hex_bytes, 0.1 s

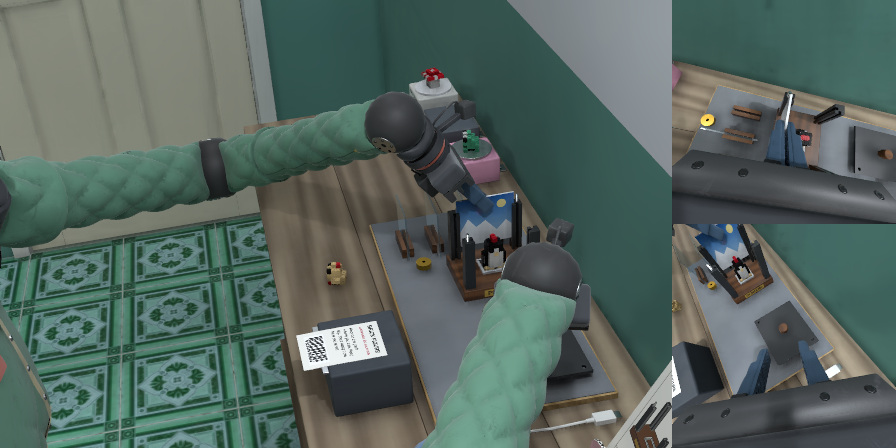R 190 822 1001, 13 78 62, 98 0 -20, 40. L 152 825 1308, 62 78 11, 18 0 -98, 2. Camera 1732, -5 54 84, 100 9 0

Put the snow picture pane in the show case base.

800800800800800800A277D7801839800800800FFE
